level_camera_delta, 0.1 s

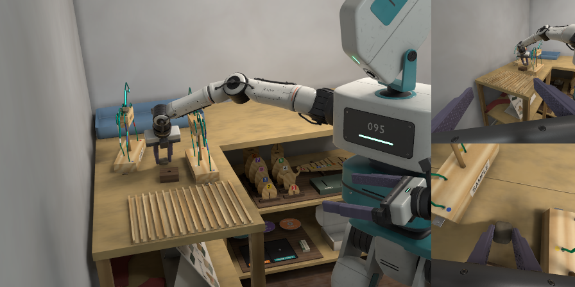R -262 778 1819, -12 87 48, 97 0 24, 38. L 254 550 1027, -74 15 65, 65 -8 76, 128. Base. Camera 1639, -3 37 93, 100 7 0

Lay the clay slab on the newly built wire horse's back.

R493459492502501500499 L500500500 B500500500
